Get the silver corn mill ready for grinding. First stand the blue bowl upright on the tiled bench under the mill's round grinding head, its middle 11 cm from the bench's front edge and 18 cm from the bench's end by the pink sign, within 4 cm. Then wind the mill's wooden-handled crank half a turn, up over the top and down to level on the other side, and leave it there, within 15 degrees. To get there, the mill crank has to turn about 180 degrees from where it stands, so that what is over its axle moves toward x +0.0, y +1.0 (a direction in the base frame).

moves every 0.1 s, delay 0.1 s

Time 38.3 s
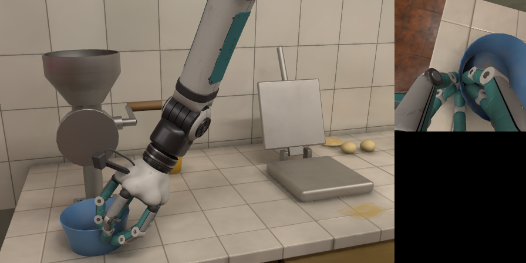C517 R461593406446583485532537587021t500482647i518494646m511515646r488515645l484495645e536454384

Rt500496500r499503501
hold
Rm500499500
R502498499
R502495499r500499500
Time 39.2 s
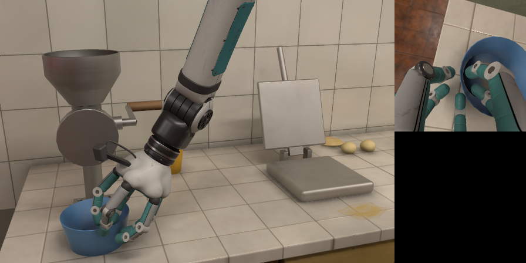C517 R462588405446583485532537587036t500474647i525492647m516521646r485521647l476492647e538451382

R513479498501497500500m500501500
R521482504503496500500
R530482512504495500500
R535483521506493500500
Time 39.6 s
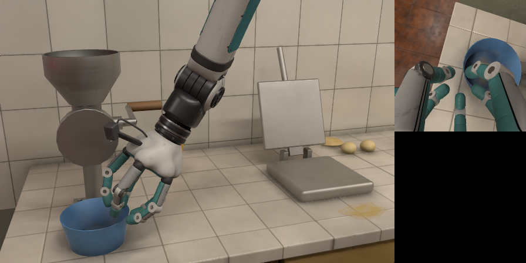C517 R469579406447583485528535589036t500474647i525492647m515521646r485521647l476492647e545443379

R536484530507492500500
R534485536508491501500
R531487541509489501500
R526489545510488501500
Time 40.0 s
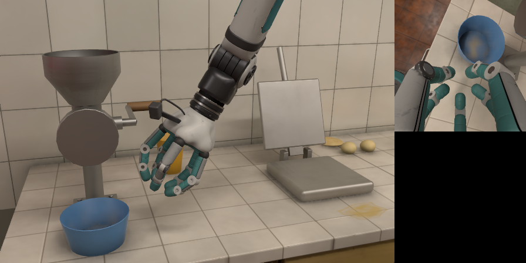C517 R484572420447584487516524596036t500474647i525492647m516521646r485521647l476492647e556438382

R521491547511487502500
R517491548511486502500
R514492549511486502500
R512493550511486502500
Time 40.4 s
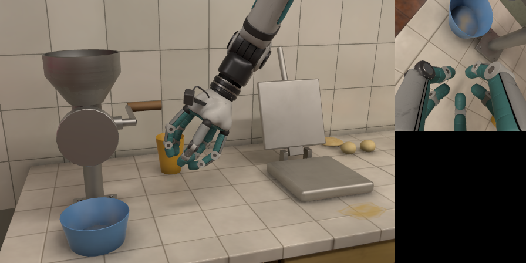C517 R493568441447584490495509599036t500474647i525492647m516521646r485521647l476492647e562439389

R510493551511486503500
R507494551511487503500
R505495551511487503500
R502495551512488504500
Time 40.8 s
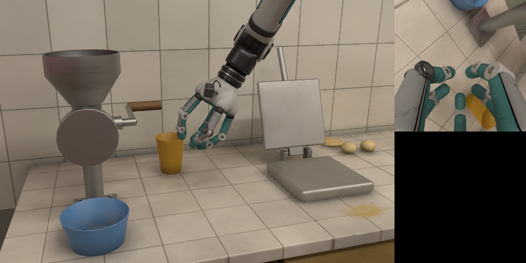C517 R497566465446583492474492596036t500474647i525492647m516521646r485521647l476492647e564446399

R500495551512489504500
R499496550511489504500
R496497549511490504500
R494498542510493504500
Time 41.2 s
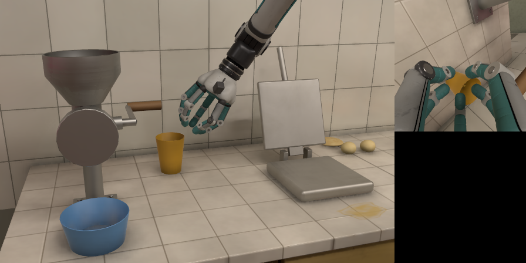C517 R496564488442581496458474587036t500474647i525492647m516521646r485521647l476492647e565457409

R492498531509495503500
R493498519506496502500
R496498507
R499499500501500501500
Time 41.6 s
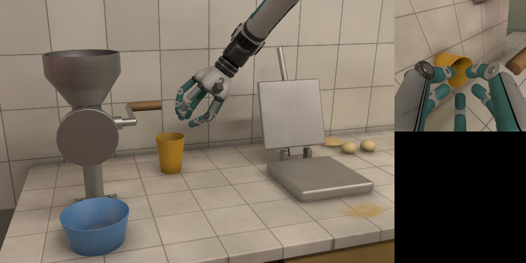C517 R493564500439579499452464580036t500474647i525492647m516521646r485521647l476492647e564468415

hold
hold
R493499497t500504500i497501500m498497500r503496500l503501500
R484499495500501500500t500505500i493502500m496495500r504495500l505502500
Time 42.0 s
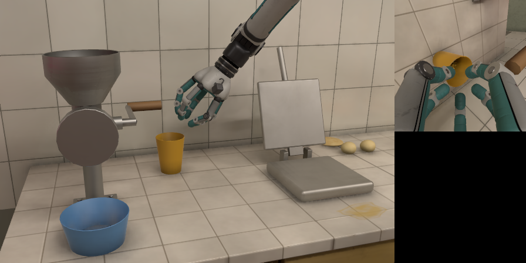C517 R493564500439579500453463580036t500474647i525492647m515521646r485521647l476492647e564468415

R477499493t500505500m494492500
R474499491t500505500i495502500m497496500r504495499l505502500
R474499492t500505500i495502500m497496500l505501500
R475499492t500502499i496502498m498497498r502496498l503501498
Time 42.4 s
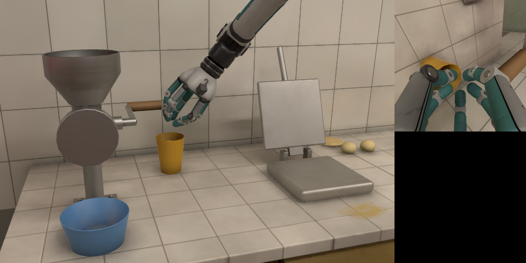C517 R482564497439579500453463580022t500481647i519494647m511515647r489515647l481494647e560469414

R477499492t500508496i488504494m493490494r507490494l511503494
R477498492t500501500i499501500m499499500r500499500l501500500
R479496492t500504499i494502498m497496498r503496498l506502498
R482492493t500507497i490503495m494492495r506493495l510504495
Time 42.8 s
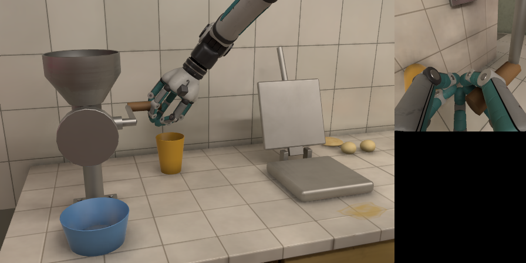C517 R472564494439579500453463580011t500485645i512496645m508510645r492510644l487495645e555471413

R490488495t500509495i488504493m493490493r507491493l512504493
R496482496t500497502i506499503m503504503r497505503l495499503
R499473496i509500504m504506504
R501465495i509501504m505506504
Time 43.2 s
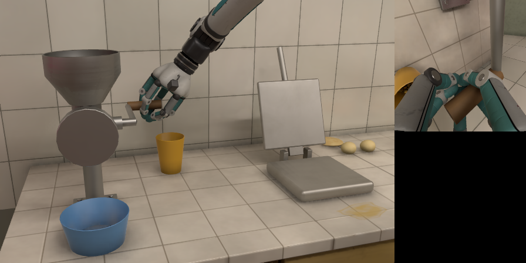C517 R467559492439579500453464580011t500485646i511492645m506511645r492510645l488496645e553470411

R504458490i506503502m505503502
R506454483500500501500i503505500
R507455475i501506499m504497500
R509459468i500507499m504495499
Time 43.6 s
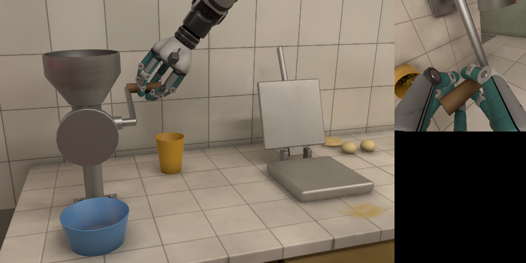C517 R469542488438579501454463580020t500484647i519490649m506522649r491513646l483495647e555459405

R510465461i499507498m504491498l503500499
R511473455i498506498m505486497r501498499l504500499
R512485450i497505498m505482496
R513497447m505478495r503495498
